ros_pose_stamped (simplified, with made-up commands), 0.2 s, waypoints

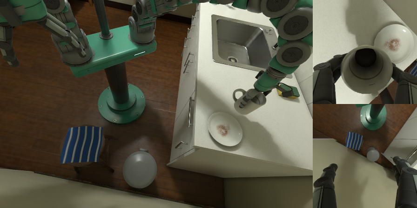R 455 -279 1224, 0 0 -100, 16 99 0, 126, tips 0 -75 146, 12 74 147, -12 74 147. L 796 319 1026, 17 -1 -99, -7 -100 0, 69, tips 0 47 145, 12 -40 147, -12 -39 147. Camera 808 -222 1495, -36 33 -87, 53 84 11
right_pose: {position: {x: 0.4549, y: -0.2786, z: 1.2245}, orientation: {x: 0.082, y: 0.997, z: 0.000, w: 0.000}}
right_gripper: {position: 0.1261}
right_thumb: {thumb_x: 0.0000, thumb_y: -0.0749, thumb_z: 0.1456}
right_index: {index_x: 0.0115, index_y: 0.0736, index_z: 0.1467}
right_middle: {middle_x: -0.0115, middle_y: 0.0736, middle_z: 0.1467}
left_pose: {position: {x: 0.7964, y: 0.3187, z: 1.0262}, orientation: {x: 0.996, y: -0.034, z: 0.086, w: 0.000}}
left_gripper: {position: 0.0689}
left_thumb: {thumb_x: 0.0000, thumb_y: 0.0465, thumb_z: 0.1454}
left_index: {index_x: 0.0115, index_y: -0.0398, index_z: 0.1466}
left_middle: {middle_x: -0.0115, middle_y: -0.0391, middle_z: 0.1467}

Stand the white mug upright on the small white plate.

right_pose: {position: {x: 0.4548, y: -0.2786, z: 1.2245}, orientation: {x: 0.082, y: 0.997, z: 0.000, w: 0.000}}
left_pose: {position: {x: 0.7999, y: 0.3035, z: 1.0257}, orientation: {x: 0.996, y: -0.035, z: 0.086, w: 0.001}}
left_gripper: {position: 0.0540}
left_thumb: {thumb_x: 0.0000, thumb_y: 0.0187, thumb_z: 0.1405}
left_index: {index_x: 0.0115, index_y: -0.0167, index_z: 0.1425}
left_middle: {middle_x: -0.0115, middle_y: -0.0161, middle_z: 0.1427}
